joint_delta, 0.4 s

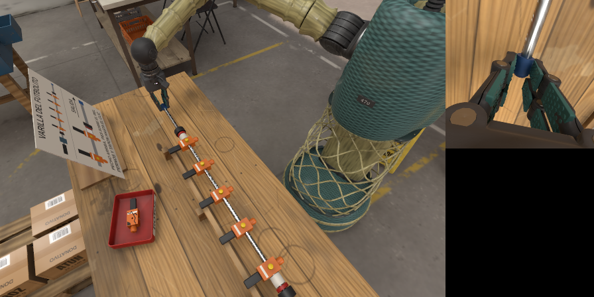R joints 136 67 35 94 106 78 -62, 705 -585 90, -1 0 -100, 98 -18 -1, 20. Torso joints 565. Base. Camera 983 158 734, -38 -48 -79, -75 66 -4

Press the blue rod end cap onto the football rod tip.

R496493503506507494510480 B500500500
